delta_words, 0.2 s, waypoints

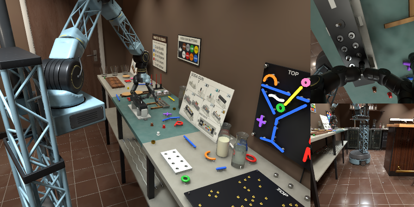R -89 542 1428, 1 99 -11, 100 0 4, 5, tips 0 -16 157, 30 99 175, 0 12 160, -30 96 176. Base. Camera 1554, 0 37 93, 100 0 0

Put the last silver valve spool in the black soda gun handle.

R right 1 down 5 close 5t500504498i500500500m500495497r500500500 B500500500
